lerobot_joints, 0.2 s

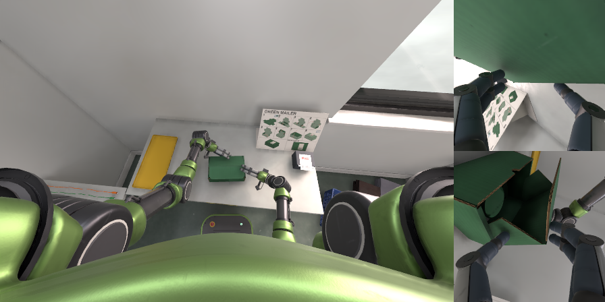R joints 15 -19 91 48 -50 -112, 430 -111 152, 50 85 -16, -29 33 90, 64, tips 0 -41 145, 12 40 147, -12 40 147. L joints -9 20 56 14 -67 -114, 540 13 105, -23 -74 -63, 44 50 -75, 80, tips 0 50 145, 12 -47 147, -12 -48 147. Torso joints 821. Base. Head 0 62. Camera 97 -2 1007, 47 0 -88, 0 -100 0
{"right_j1.pos": 14.5, "right_j2.pos": -19.3, "right_j3.pos": 90.7, "right_j4.pos": 47.5, "right_j5.pos": -50.2, "right_j6.pos": -112.3, "right_grip.pos": 51, "right_thumb_x.pos": 0.0, "right_thumb_y.pos": -41.3, "right_thumb_z.pos": 145.3, "right_index_x.pos": 11.5, "right_index_y.pos": 40.0, "right_index_z.pos": 146.8, "right_middle_x.pos": -11.5, "right_middle_y.pos": 39.7, "right_middle_z.pos": 146.5, "left_j1.pos": -9.1, "left_j2.pos": 19.8, "left_j3.pos": 55.5, "left_j4.pos": 14.1, "left_j5.pos": -67.4, "left_j6.pos": -113.5, "left_grip.pos": 64, "left_thumb_x.pos": 0.0, "left_thumb_y.pos": 49.7, "left_thumb_z.pos": 145.3, "left_index_x.pos": 11.5, "left_index_y.pos": -47.4, "left_index_z.pos": 146.8, "left_middle_x.pos": -11.5, "left_middle_y.pos": -47.6, "left_middle_z.pos": 146.6, "t1.pos": 820.7, "forward.pos": 0.0, "left.pos": 0.0, "turn_left.pos": 0.0, "pan.pos": -0.2, "tilt.pos": 62.0}

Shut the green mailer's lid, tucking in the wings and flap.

{"right_j1.pos": 19.4, "right_j2.pos": -17.0, "right_j3.pos": 95.6, "right_j4.pos": 41.4, "right_j5.pos": -66.9, "right_j6.pos": -107.5, "right_grip.pos": 48, "right_thumb_x.pos": 0.0, "right_thumb_y.pos": -40.2, "right_thumb_z.pos": 144.5, "right_index_x.pos": 11.5, "right_index_y.pos": 36.6, "right_index_z.pos": 146.6, "right_middle_x.pos": -11.5, "right_middle_y.pos": 40.0, "right_middle_z.pos": 147.0, "left_j1.pos": -9.7, "left_j2.pos": 19.7, "left_j3.pos": 55.1, "left_j4.pos": 14.3, "left_j5.pos": -66.8, "left_j6.pos": -113.0, "left_grip.pos": 64, "left_thumb_x.pos": 0.0, "left_thumb_y.pos": 49.5, "left_thumb_z.pos": 145.3, "left_index_x.pos": 11.5, "left_index_y.pos": -47.7, "left_index_z.pos": 146.8, "left_middle_x.pos": -11.5, "left_middle_y.pos": -47.6, "left_middle_z.pos": 146.6, "t1.pos": 820.7, "forward.pos": -0.1, "left.pos": 0.1, "turn_left.pos": 0.0, "pan.pos": -0.1, "tilt.pos": 62.0}
